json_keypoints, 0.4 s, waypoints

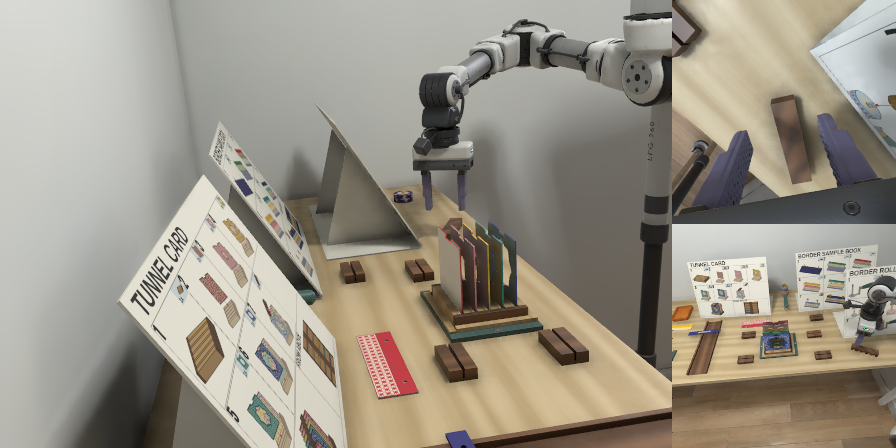R 616 -126 877, 0 1 -100, 84 -54 0, 55. Base. Camera 1051 1068 1235, -17 -94 -29, -98 20 -9
{"arm": {"points": [615.8, -126.5, 997.4, 584.3, -105.4, 877.6, 647.3, -146.0, 877.3]}, "base": [0.0, 0.0, 0.000]}

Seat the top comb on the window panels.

{"arm": {"points": [620.4, -118.9, 937.1, 595.2, -102.0, 817.2, 645.7, -134.4, 817.0]}}
